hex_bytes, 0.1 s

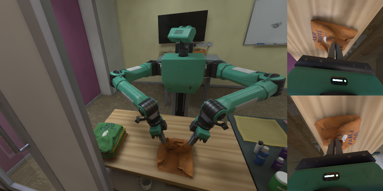R 64 537 494, 32 95 -7, 21 0 98, 5. L 196 532 469, -32 94 7, -22 -1 -98, 5. Base. Camera 1458, -3 48 88, 100 7 0

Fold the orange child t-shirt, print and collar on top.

7E386C79E800800800EFA7DF7A07A6800800800F05800800800
